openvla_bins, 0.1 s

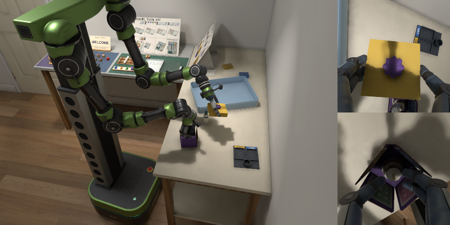R 113 119 1553, 1 78 63, -70 46 -55, 31, tips 0 -24 145, 12 24 147, -12 24 146. L 268 -22 1517, 49 71 50, 1 57 -82, 93, tips 0 54 145, 12 -56 147, -12 -56 147. Base. Camera 1999, -6 -74 -67

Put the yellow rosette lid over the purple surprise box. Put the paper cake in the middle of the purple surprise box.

128 119 121 128 128 128 63 128 128 128 128 128 128 128 128 128 128 128 128 128 128 128 158 128 128 128 128 128 128 128 128 128 128 128 128
